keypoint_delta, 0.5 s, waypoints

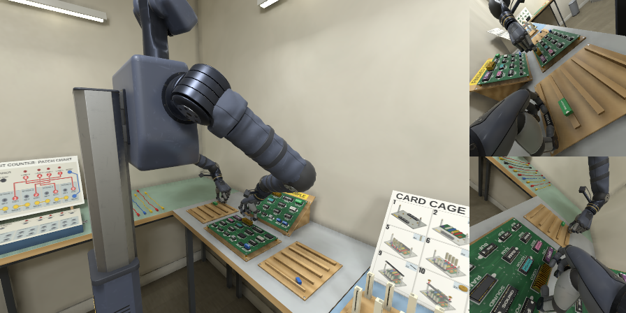R 61 466 924, 0 100 0, -62 0 78, 24, tips 16 20 108, 16 75 110, 7 44 73, -9 40 64, -21 39 58. L -80 499 1197, 0 100 0, -63 0 78, 15, tips 17 -25 107, 17 -66 108, 6 -44 64, -9 -41 58, -21 -41 52. Base. Camera 506, 0 18 98, 100 0 0

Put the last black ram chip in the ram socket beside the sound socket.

R500492500510501488491501513t499489508i499510507m500500502r499500502l500500502 L500481500508499489491499512t500495498i501506498m500499498r499499498l500499498 B500500500
